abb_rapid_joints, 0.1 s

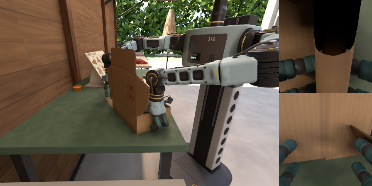R joints 92 60 -109 90 102 -63 -66, 514 -294 820, 7 24 -97, -2 97 24, 75, tips 18 -46 131, 19 46 132, -19 46 131, -19 -46 131. L joints 81 25 -100 93 80 -76 -20, 457 59 782, 1 0 -100, -1 100 -1, 3, tips 19 11 107, 19 -8 106, -19 -8 106, -19 11 107. Torso joints 637. Base. Camera 760 442 1122, -48 -80 -35, -86 51 1
T_ROB_R: MoveAbsJ [92.0,60.4,-108.6,89.6,102.3,-63.2,-65.9], vmax, fine, tool0;
T_ROB_R: g_MoveTo 74.9;
T_ROB_R: Set_thumb [18.5,-45.6,131.0];
T_ROB_R: Set_index [18.6,45.5,131.8];
T_ROB_R: Set_middle [-18.6,45.8,130.6];
T_ROB_R: Set_ring [-18.6,-46.0,130.8];
T_ROB_L: MoveAbsJ [80.7,25.1,-100.1,93.0,80.1,-76.1,-19.6], vmax, fine, tool0;
T_ROB_L: g_MoveTo 3.0;
T_ROB_L: Set_thumb [18.6,11.0,106.8];
T_ROB_L: Set_index [18.6,-8.2,106.1];
T_ROB_L: Set_middle [-18.6,-8.2,106.1];
T_ROB_L: Set_ring [-18.6,10.8,106.7];
Set_torso [636.6];
Set_base [0.0,0.0,0.0];

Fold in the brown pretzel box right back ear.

T_ROB_R: MoveAbsJ [94.6,61.8,-111.5,101.9,91.8,-60.8,-52.0], vmax, fine, tool0;
T_ROB_R: g_MoveTo 75.9;
T_ROB_R: Set_index [18.6,46.4,131.4];
T_ROB_R: Set_middle [-18.6,46.4,131.4];
T_ROB_R: Set_ring [-18.6,-46.0,130.7];
T_ROB_L: MoveAbsJ [80.0,24.7,-100.3,91.9,80.1,-75.5,-20.1], vmax, fine, tool0;
T_ROB_L: g_MoveTo 0.0;
T_ROB_L: Set_thumb [18.6,1.0,99.1];
T_ROB_L: Set_index [18.6,4.7,94.5];
T_ROB_L: Set_middle [-18.6,5.8,94.1];
T_ROB_L: Set_ring [-18.6,-4.7,92.8];
Set_base [0.1,0.0,0.0];
